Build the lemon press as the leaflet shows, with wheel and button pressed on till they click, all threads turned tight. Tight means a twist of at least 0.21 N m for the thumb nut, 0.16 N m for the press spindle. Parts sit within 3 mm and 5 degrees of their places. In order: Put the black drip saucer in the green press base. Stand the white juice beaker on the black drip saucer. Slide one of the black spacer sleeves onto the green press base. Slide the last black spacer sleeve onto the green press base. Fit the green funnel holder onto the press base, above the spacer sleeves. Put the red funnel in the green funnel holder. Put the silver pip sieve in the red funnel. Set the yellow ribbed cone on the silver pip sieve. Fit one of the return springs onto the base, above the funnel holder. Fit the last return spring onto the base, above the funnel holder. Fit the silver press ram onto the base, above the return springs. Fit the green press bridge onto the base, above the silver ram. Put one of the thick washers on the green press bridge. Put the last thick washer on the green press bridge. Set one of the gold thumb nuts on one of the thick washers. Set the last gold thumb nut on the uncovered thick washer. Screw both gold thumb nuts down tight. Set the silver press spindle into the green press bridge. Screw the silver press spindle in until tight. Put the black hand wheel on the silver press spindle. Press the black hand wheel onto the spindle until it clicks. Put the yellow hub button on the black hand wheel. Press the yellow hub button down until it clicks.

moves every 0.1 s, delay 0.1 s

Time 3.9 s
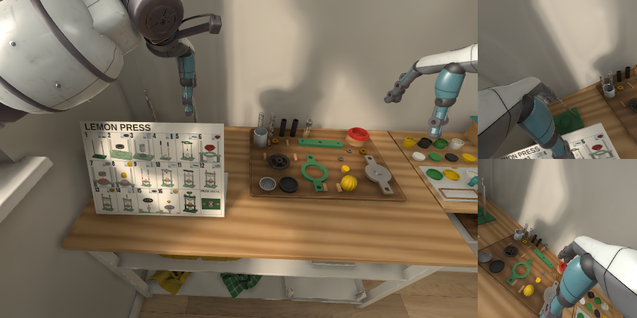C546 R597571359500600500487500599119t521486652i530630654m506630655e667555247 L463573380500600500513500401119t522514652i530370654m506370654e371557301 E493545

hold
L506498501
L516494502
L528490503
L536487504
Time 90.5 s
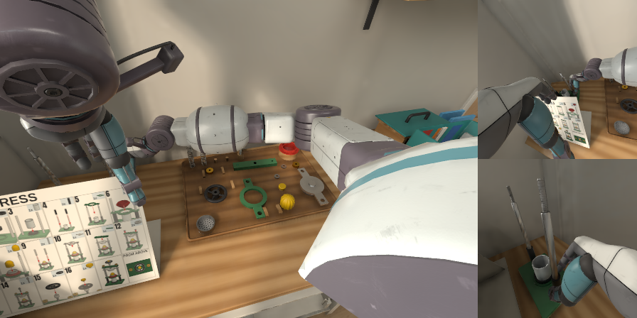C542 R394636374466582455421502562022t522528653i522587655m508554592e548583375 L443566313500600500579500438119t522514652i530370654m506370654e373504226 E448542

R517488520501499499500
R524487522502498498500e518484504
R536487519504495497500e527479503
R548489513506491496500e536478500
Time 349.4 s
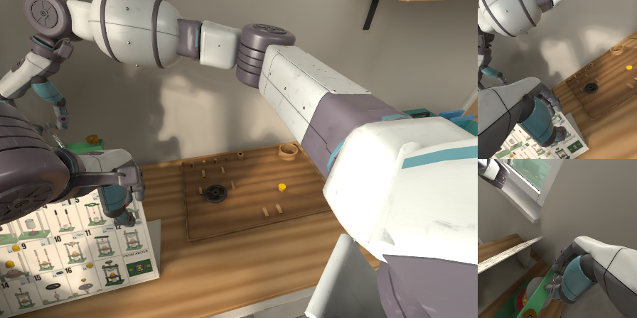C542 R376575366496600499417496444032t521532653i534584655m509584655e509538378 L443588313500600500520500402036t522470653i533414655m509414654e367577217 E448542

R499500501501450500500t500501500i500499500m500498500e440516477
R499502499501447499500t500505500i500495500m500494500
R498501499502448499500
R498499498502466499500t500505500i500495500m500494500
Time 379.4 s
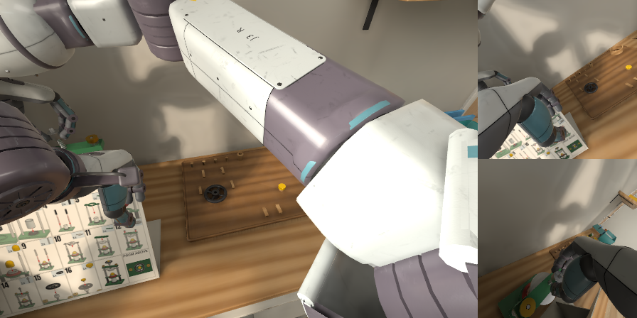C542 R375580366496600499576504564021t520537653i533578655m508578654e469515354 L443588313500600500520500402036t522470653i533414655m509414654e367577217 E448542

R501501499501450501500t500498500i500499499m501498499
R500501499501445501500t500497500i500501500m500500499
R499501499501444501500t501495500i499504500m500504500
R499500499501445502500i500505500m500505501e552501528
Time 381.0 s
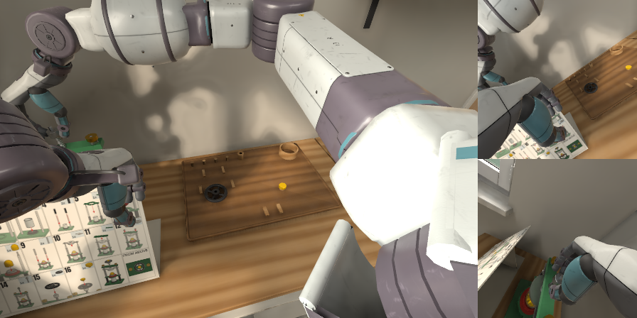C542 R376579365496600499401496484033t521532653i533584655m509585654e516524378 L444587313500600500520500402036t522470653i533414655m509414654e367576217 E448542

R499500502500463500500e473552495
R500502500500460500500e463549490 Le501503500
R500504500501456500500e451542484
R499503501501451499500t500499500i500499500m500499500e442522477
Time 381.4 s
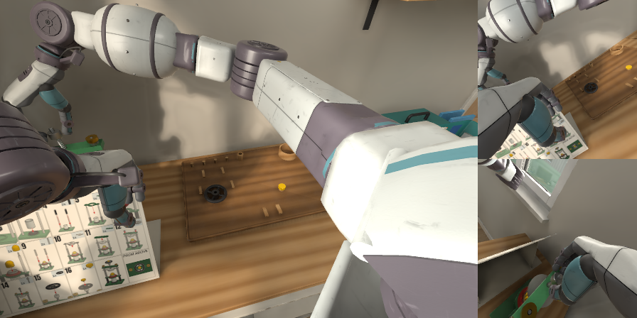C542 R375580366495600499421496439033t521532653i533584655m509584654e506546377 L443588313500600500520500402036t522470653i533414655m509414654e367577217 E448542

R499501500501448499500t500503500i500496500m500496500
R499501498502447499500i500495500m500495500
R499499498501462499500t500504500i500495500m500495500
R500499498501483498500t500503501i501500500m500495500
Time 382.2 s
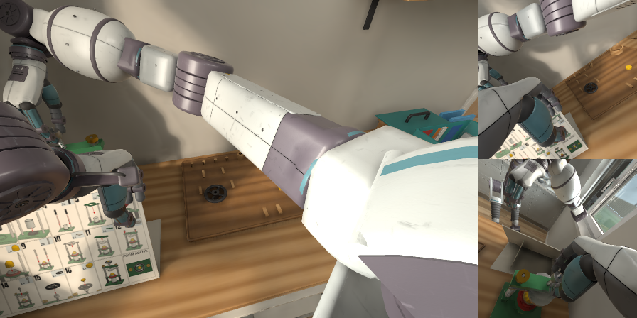C542 R375580367496600498499498400024t521535654i533580655m509576655e476548363 L443588313500600500520500402036t522470653i533414655m509414654e367578217 E448542

R500500500500507499500t502520494i499490497m499491495e508499505
R501501500499527499500t502524492i499490497m499489495
R502500499498545499500t502517495i499493498m500493497e553513527
R503500499497551500500t502518495i499492498m500493498
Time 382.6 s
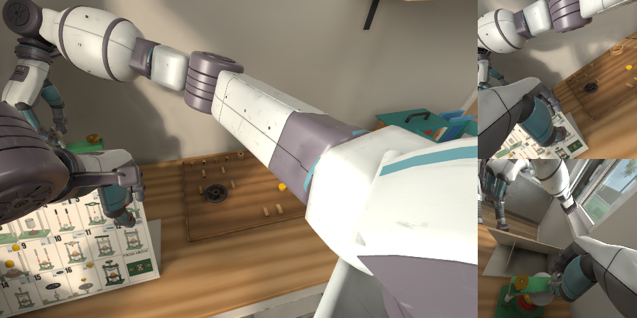C542 R376581367497600499472499404018t521538653i534578654m508575653e482549367 L443588313500600500520500402036t522470653i533414655m509414654e368577217 E448542

R502500498497550500500t503521494i498491498m500491497e559501524
R502500497498546500500t504522493i498490497
R501500497498542500500m499490496
R501500497498540501500e535489510
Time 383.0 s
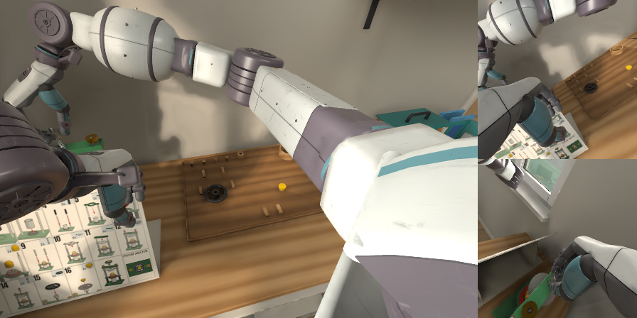C542 R376580367498600499416498446018t520538653i533577654m509575654e504550376 L443588313500600500520500402036t522470653i533414655m509414654e367578217 E448542

R501500496498538501500
R500500496498537500500
R500500496499536499500e509482502
R500500496499537499500e504480501
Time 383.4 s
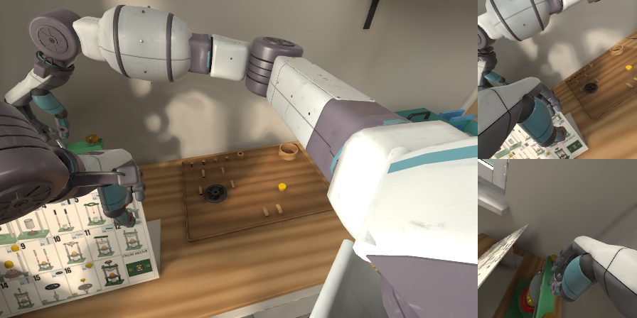C542 R376581366497600498400497501018t519538653i533577654m508575654e515545379 L443588313500600500520500402036t522470653i533414655m509414654e367577217 E448542

R499500496499537500500e496485499
R499500496499539499500
R499500496499542499500
R498500496499545498500e468490491
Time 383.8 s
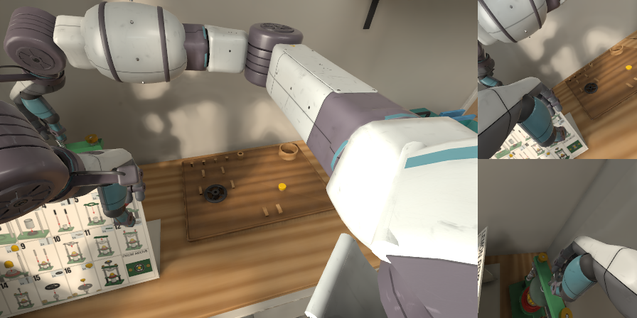C542 R376580366497600498416498555018t520539653i533578654m508575654e513538379 L443588313500600500520500402036t522470653i533414655m509414654e367577217 E448542

R497500496499549498500e459488487
R497500496499553498500e449491482
R497499497499555498500e444496478
R496500497499555497500e443482473
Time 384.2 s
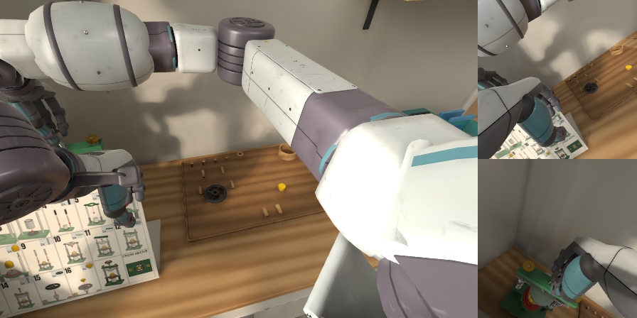C542 R375581366495600497476501597018t520538653i533578654m508575654e498535374 L443588313500600500520500402036t522470653i533414655m509414654e367577217 E448542

R496500497498555497500e448462469
R496500497499555497500t504517495i499492498m500493498e449453463
R497500498499555497500t501506498i500497499m500498499e451458460
R496499498499547497500t500499500i499500500m500500499e459463462
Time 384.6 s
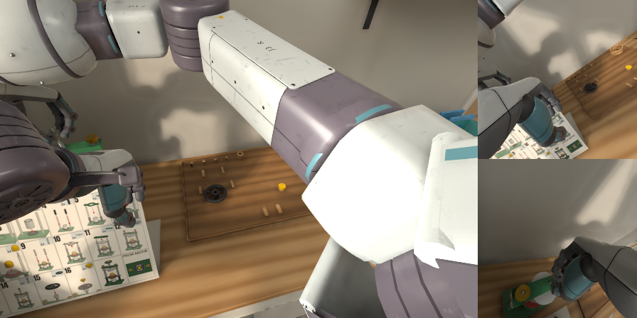C542 R375581366496600498555504583018t520538653i534578654m508575654e477522362 L443588313500600500520500402036t522470653i533414655m509414654e367578217 E448542

R497499498499509499500i499500500m500500499e486461478
R498498498501469501500t500499500i499500500m500499500e518466502
R501499499501450501500t500498500i500499499m500498499e537476517
R500500499501445501500t500496500i500501499m500500499
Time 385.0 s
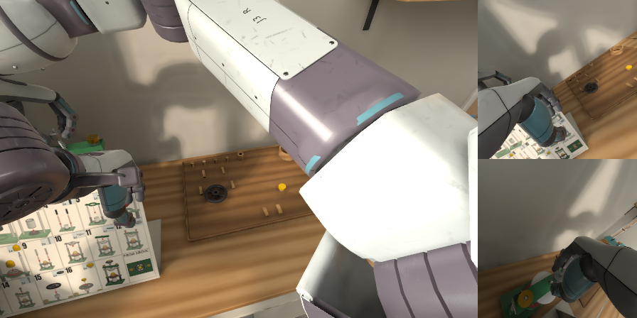C542 R375581366497600499552503585022t520537653i533581655m508579654e472507354 L443588313500600500520500402036t522470653i533414655m509414654e367577217 E448542

R498499499501444502500t501495501i500503500m501505500
R499501499501445502500t501496500i500504500m501505500
R500499499501446502500t501498500m502504500e555509528
R502499500501447503500t501499500i500501500m502503500e553512525
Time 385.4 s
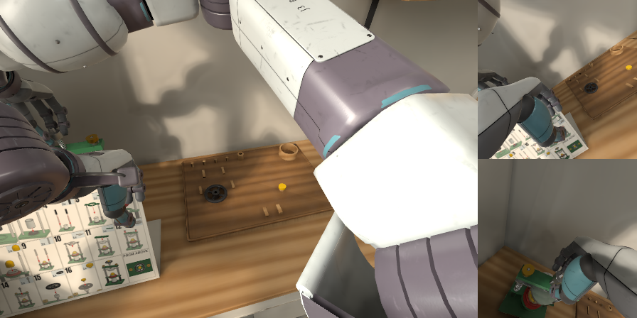C542 R375581365498600499472501596032t520532653i533585654m508584654e492505365 L443588313500600500520500402036t522470653i533414655m509414654e367578217 E448542

R503499501500451503500i500499500m501501500
R502500501500456502500m500499500e537516516
R501501501500460502500
R500501502500464502500
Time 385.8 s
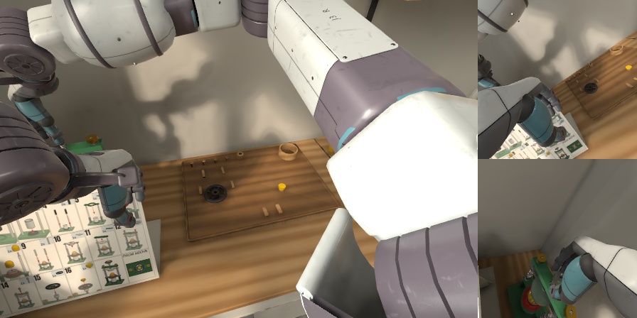C542 R375580365498600499416498554033t521532653i533584654m510585654e510510374 L443588313500600500520500402036t522470653i533414655m509414654e367578217 E448542

R500500502499467502500e515518508
R500500502499469501500
R500500502500469501500
R500503501500468501500e498543507
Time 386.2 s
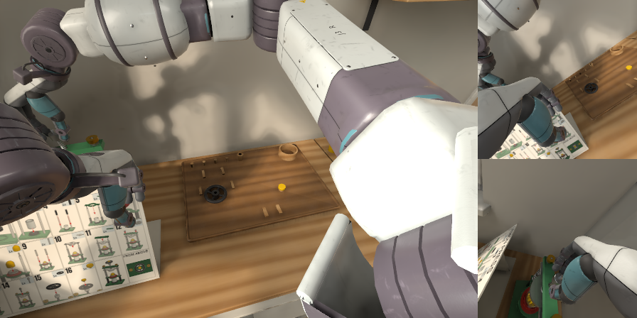C542 R375581366497600500400497507032t521532653i533584654m509584654e516518377 L443589313500600500520500402036t522470653i533414655m509414654e367578217 E448542

R499501502499468501500e490550505
R500502502499467500500e482553501
R499499501500463500500e472552496
R500503500501460499500e461550490
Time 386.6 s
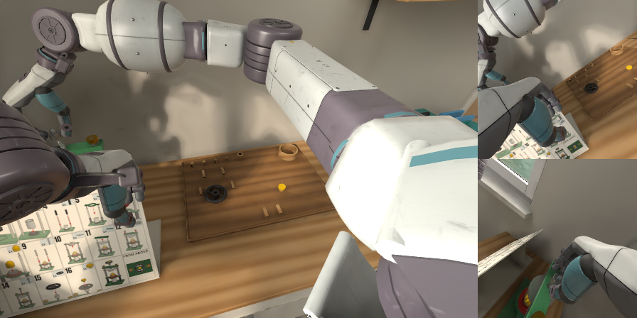C542 R375580366496600499409496458032t521532653i533584654m509584654e513536379 L443588313500600500520500402036t522470653i533414655m509414654e367577217 E448542

R500501501501455499500e450541482
R499500501501451500500t500501500
R499504499501448499500t500504500i500497500m500496500
R499501499501447499500t500505500
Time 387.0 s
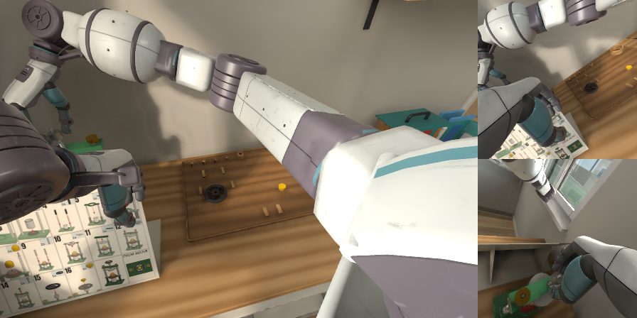C542 R376581367495600499457497410031t521532653i533584654m509584654e494552373 L443588313500600500520500402036t522470653i533414655m509414654e367577217 E448542

R499499498501463498500i500496500m500496500
Rt500504500i500496500m500496500
R502500499501497498500t500499500m500496501
Ri500496500m500496500
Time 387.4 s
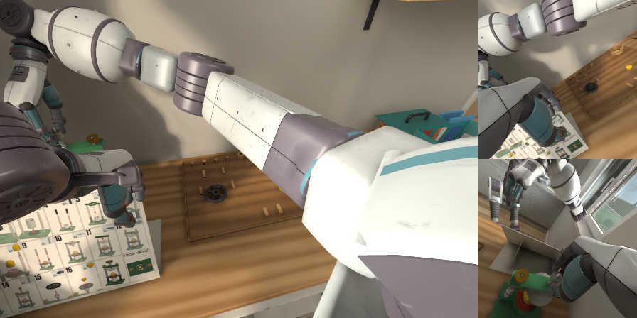C542 R376581367496600498498498400023t521535654i533579654m509578654e477549364 L443588313500600500520500402036t522470653i533414655m509414654e368578217 E448542

Rt501500500i500501500m500495500
R500500499500502499500t501508499i500499500m499497499e502496502
R500500500499519499500t502517496i499495498m499494497e521503513
R501500501498540499500t502523493i499491497m499492496
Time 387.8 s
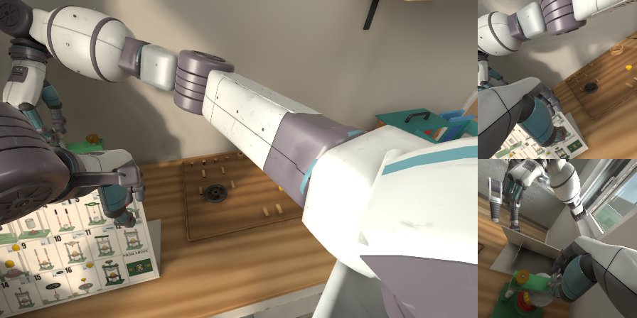C542 R376581366497600499494499400021t522535654i533578654m509575654e477548364 L443588313500600500520500402036t522470653i533414655m509414654e368578217 E448542

R503500500498550499500t502524492i499491497e558513528
R503499499498551500500m500492497e560504526
R502499498497548501500i498490497e555497521
R502499497497544501500t505521493
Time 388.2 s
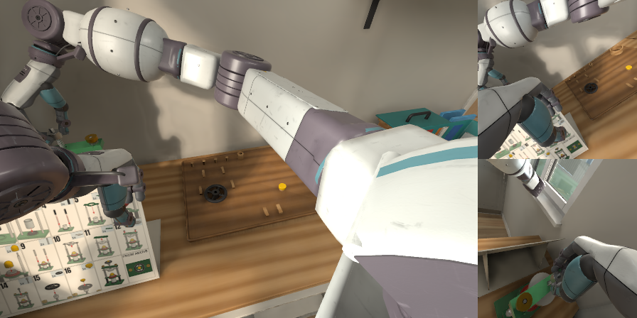C542 R376581367498600499430498429018t519538653i534577654m509575654e497551373 L443588313500600500520500402036t522470653i533414655m509414654e367577217 E448542

R502499497498541500500m499491496
R501499496498539500500
R501499496498537500500e522486506
R500498496499536500500e515479504
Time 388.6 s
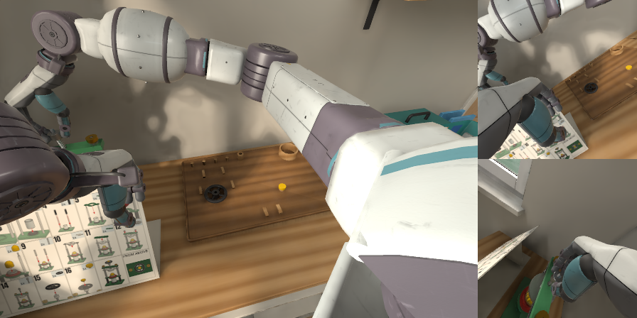C542 R376581367498600498402497481018t519538652i533577654m508575653e512548378 L443588313500600500520500402036t522470653i533414655m509414654e367578217 E448542

R500498496499537500500e505479501
R500498495499538500500e498484499
R499498495499538499500e489488497
R499498495499541499500t507522494e479490495
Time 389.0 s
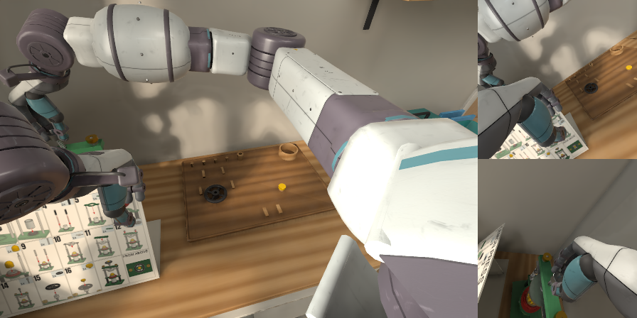C542 R376581367497600498407498536018t518538652i533577654m508575653e515540379 L443588313500600500520500402036t522470653i533414655m509414654e367577217 E448542

R498498496499544499500e473490493
R498498496499548498500e463488489
R498498496499552498500e452491484
R500500499501483501500t512521494m500489496e513504504
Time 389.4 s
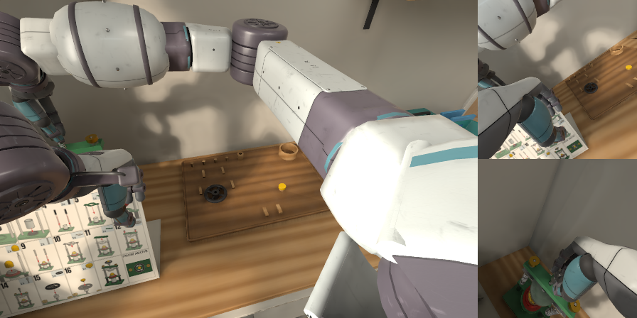C542 R375581366496600497450501586017t514540652i534576654m508577654e505536376 L443588313500600500520500402036t522470653i533414655m509414654e367578217 E448542

Rt515520494
Rt506521493i498491497m500490496
R499500499 L501501501
Rt498520493i498487496m500492497
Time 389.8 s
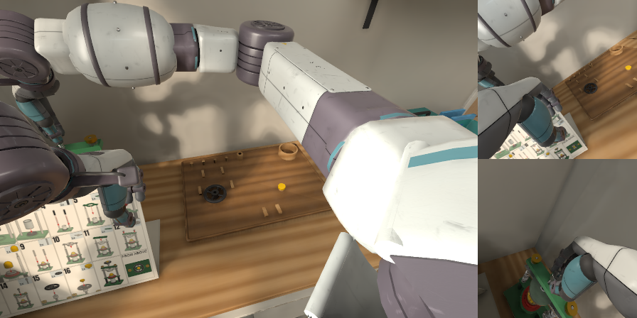C542 R375581366496600498430499571017t522540653i534579654m508575654e507537377 L443588313500600500520500402036t522470653i533414655m509414654e366578216 E448542

R497499498500503499500t497517494i499490497m500495498
R497499498499509500500t498520493i499489497m500493497
R497499497499514500500t499523492i498488496m500492496
R496498497500516500500t500525491m500491496
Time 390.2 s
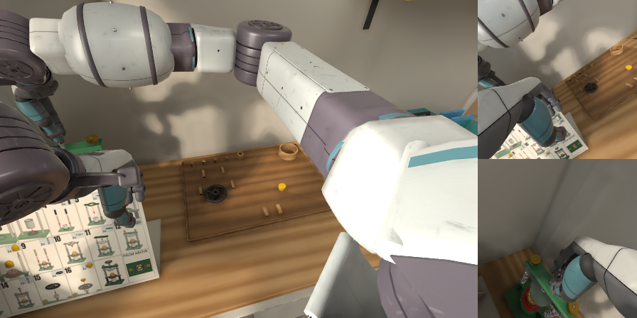C542 R376581366496600497437500578017t519539652i534578654m508575654e507537377 L443588313500600500520500402036t522470653i533414655m509414654e367578217 E448542

R495498497500516499500m500490496
R496498497499516499500t502524492
R496498497499516499500e481495493
R496497497500516499500e482494493
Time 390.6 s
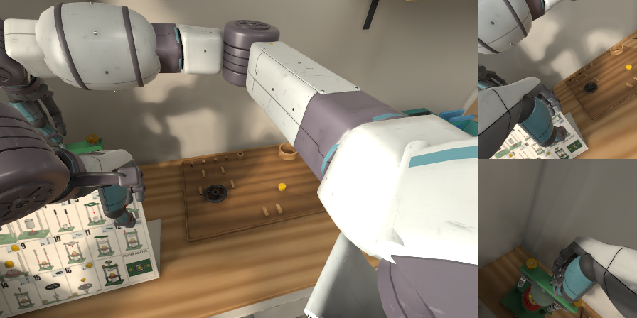C542 R375581366496600497458501591017t513540652i534576654m508577654e501536375 L443588313500600500520500402036t522470653i533414655m509414654e367578217 E448542

R496497497500516500500e480494492
R497497497499517500500t508523493i499492498m500487495
R497497497499517499500
R497497497499516499500
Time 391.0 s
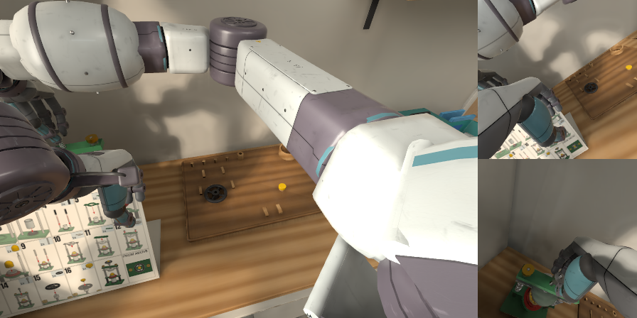C542 R375581366496600498481502598015t509541651i534574653m509578654e494535372 L443588313500600500520500402036t522470653i533414655m509414654e367578217 E448542

R498497497499514499500t513522493m499485494
R498497496500511499500
R498497497500508500500t516522494i498495498
R500499499500497500500
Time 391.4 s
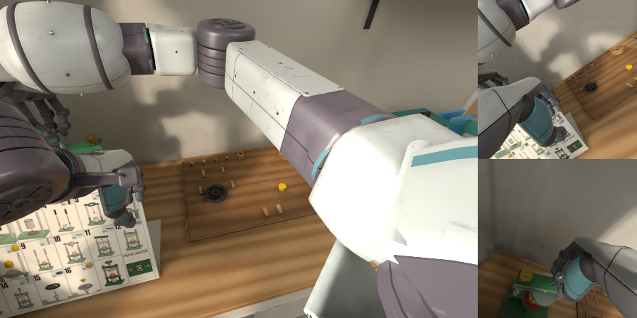C542 R375581366496600498499502600014t506542650i534573653m509579655e488535370 L443588313500600500520500402036t522470653i533414655m509414654e367578217 E448542

hold
Rt518522494m499484494
hold
hold
Rt510512498i499497499m499491497
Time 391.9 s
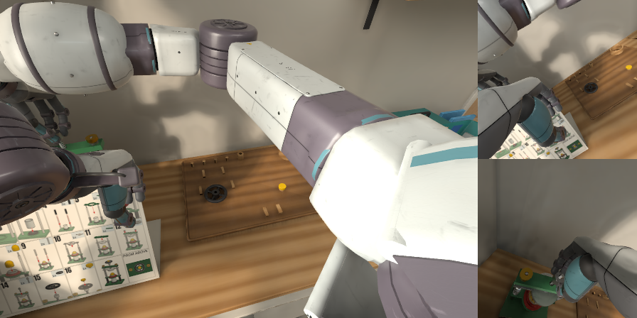C542 R375581366496600498494501600014t508542651i534573653m509579655e489535370 L443588313500600500520500402036t522470653i533414655m509414654e367578217 E448542

Rt501501500i500499500m500499500
Rt500499500i500501500m500501500
hold
R500500499t501500500i500501500
Rt501499500i500501500m500500499
Rt501496500i500504500m500504500
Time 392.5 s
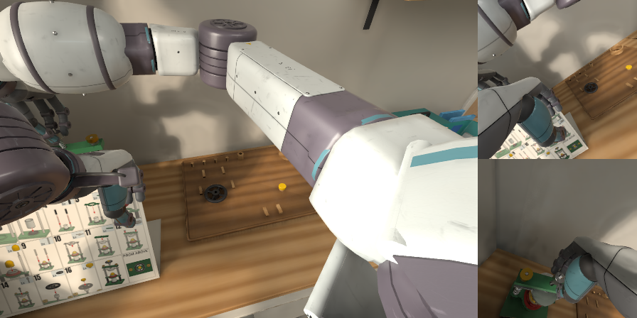C542 R375581366496600498495502600019t507540651i534576654m509582655e489535370 L443588313500600500520500402036t522470653i533414655m509414654e367578217 E448542

Rt508489501i500511500m500508499
Rt510491502i499512501
Rt510495502i499506501m500502500
Rt506499501m500498500
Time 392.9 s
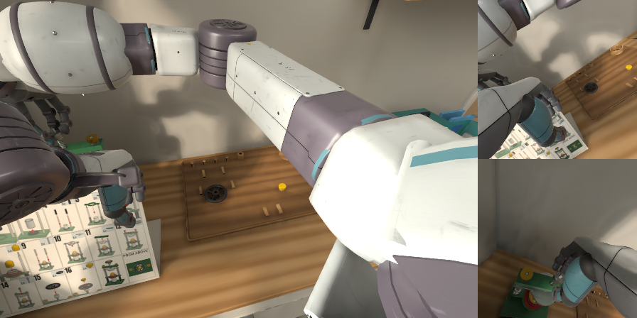C542 R375581366496600498495502600038t516530652i534587654m509589654e489535370 L443588313500600500520500402036t522470653i533414655m509414654e367578217 E448542

Rt504500500
Rt502500500
hold
R500496500
R500487500
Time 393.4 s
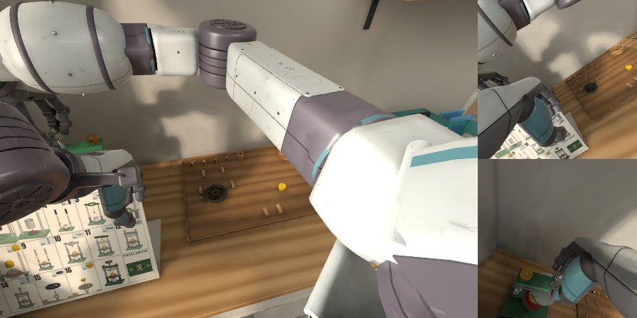C542 R375581366496600498495502600037t521530653i533586655m509587654e489535370 L443588313500600500520500402036t522470653i533414655m509414654e367578217 E448542

R500477500
R500467500e500482498
R502464501e501479498
R506467502e506480500
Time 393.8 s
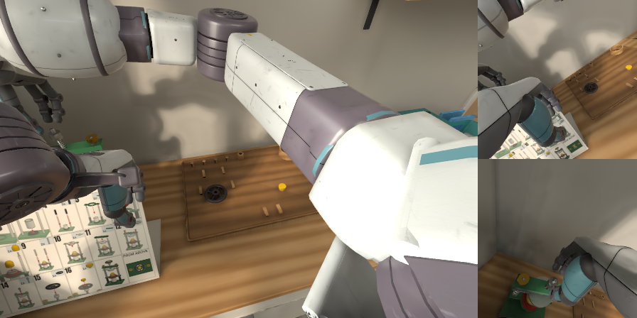C542 R375570366496600498495502600037t521530653i533586655m509587654e489531370 L443588313500600500520500402036t522470653i533414655m509414654e367578217 E448542

R515478506e516479504
R529490511e530483510
R543504515t501496500i500504500m500504500e542498516
R553518517t501493500i500507500m500507500e552508519
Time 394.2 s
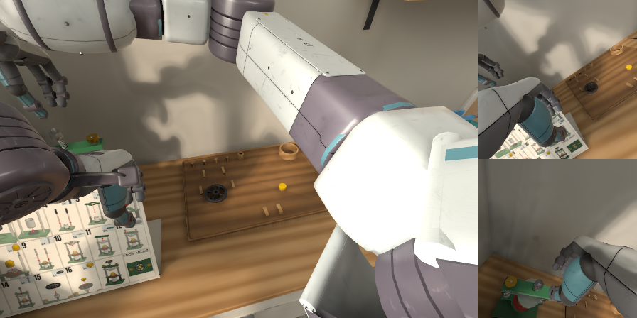C542 R384562369496600498495502600037t521529653i533587655m509587654e496522372 L443588313500600500520500402036t522470653i533414655m509414654e368578217 E448542

R556528517t500490500i500510500m500510500
R556532516500501499500t500489500i500510500m500510500
R554535513t500489500i500511500m500511500
R553538511500501498500t500489500i500511500m500511500e552517508
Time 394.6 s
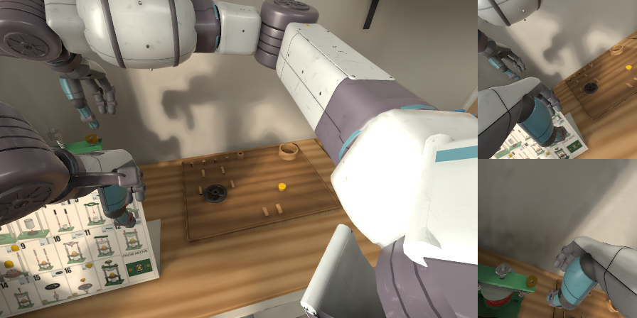C542 R408574376496600499495501600061t521518653i533599655m509599654e519528379 L443588313500600500520500402036t522470653i533414655m509414654e367578217 E448542

R552540509t500489500i500511500m500511500e551516505
R552540507t500489500i500510500m500510500e551516502
R551542505499501499500t500491500i500508500m500508500e550518500
R550542504500501499500e548517497
